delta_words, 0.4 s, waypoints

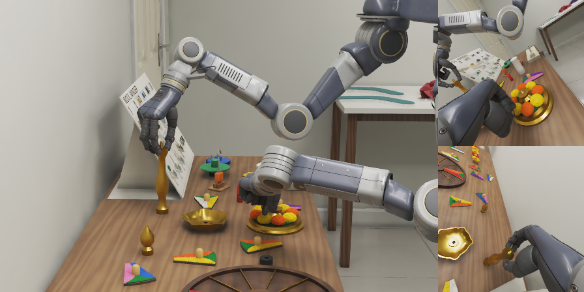R -135 388 1492, 0 100 0, -65 0 -76, 22, tips 15 27 124, 24 65 126, 6 64 125, -9 41 57, -21 40 52. L 102 503 1370, 1 94 35, 24 34 -91, 0, tips 21 -44 81, 16 -53 126, 6 -44 74, -10 -40 66, -22 -39 60. Base. Camera 1330, 0 25 97, 100 0 0

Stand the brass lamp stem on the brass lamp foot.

R right 13 up 40 near 3 ccw 8 close 15t503524492i498486495m500490496r499502499l500501499 L left 1 down 9 near 2 tipnear 1t500500500i502512496m500500500r500500501l500501500 B500500500
